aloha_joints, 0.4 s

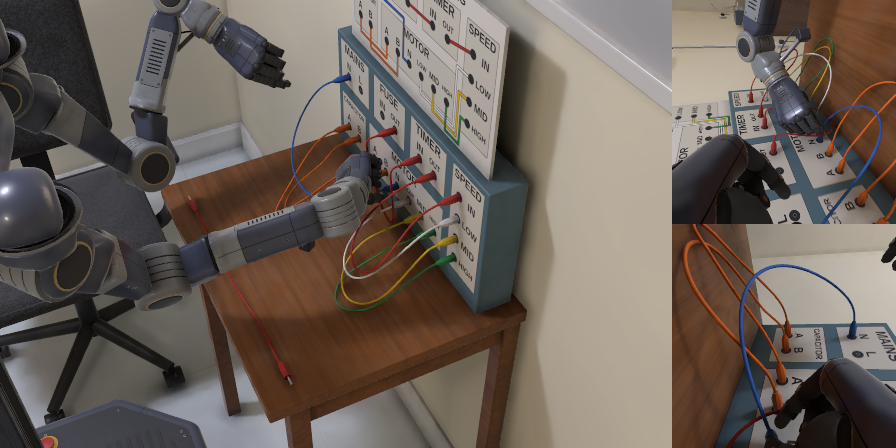R joints -37 42 48 70 29 -65 -121, 662 8 80, 76 14 -63, -1 98 21, 2, tips 16 35 124, 16 60 126, 7 43 69, -10 40 63, -21 39 56. L joints 0 44 25 102 38 -110 -106, 560 214 233, 76 1 -65, -1 100 0, 12, tips 15 -28 125, 15 -66 125, 6 -44 74, -10 -40 66, -21 -39 60. Torso joints 526. Base. Camera 137 -1064 1120, 27 67 -69, 91 -41 -3
[0.003, 0.769, 0.435, 1.782, 0.659, -1.916, -1.848, 0.13, 0.015, -0.028, 0.125, 0.015, -0.066, 0.125, 0.006, -0.044, 0.074, -0.010, -0.040, 0.066, -0.021, -0.039, 0.060, -0.647, 0.734, 0.843, 1.221, 0.511, -1.130, -2.113, 0.02, 0.016, 0.035, 0.124, 0.016, 0.060, 0.126, 0.007, 0.043, 0.069, -0.010, 0.040, 0.063, -0.021, 0.039, 0.056, 0.526, 0.000, 0.000, 0.000]

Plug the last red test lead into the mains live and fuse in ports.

[-0.038, 0.730, 0.424, 1.892, 0.576, -1.879, -1.739, 0.12, 0.015, -0.028, 0.125, 0.015, -0.066, 0.125, 0.006, -0.043, 0.074, -0.010, -0.040, 0.065, -0.021, -0.039, 0.060, -0.847, 0.567, 0.895, 1.587, 0.479, -1.190, -1.902, 0.12, 0.015, 0.028, 0.125, 0.015, 0.066, 0.126, 0.006, 0.043, 0.073, -0.010, 0.040, 0.065, -0.022, 0.039, 0.059, 0.526, 0.000, 0.000, 0.000]
